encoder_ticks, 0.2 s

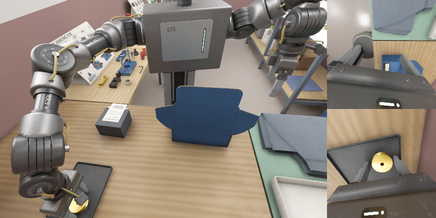R joints 98 28 -131 51 -64 28 -142, 653 -417 19, 0 0 -100, 98 -18 0, 66. L joints 144 44 -125 141 -65 27 67, 359 290 214, 1 0 -100, 91 -42 1, 110. Torso joints 705. Base. Camera 827 -120 578, -72 0 -69, 5 100 -5
3165,2363,563,2628,1318,2369,431,66,3685,2546,627,3654,1312,2357,2807,110,705,0,0,2048

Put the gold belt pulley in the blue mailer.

3165,2363,562,2625,1318,2371,430,48,3685,2546,628,3654,1312,2357,2807,110,705,0,0,2048
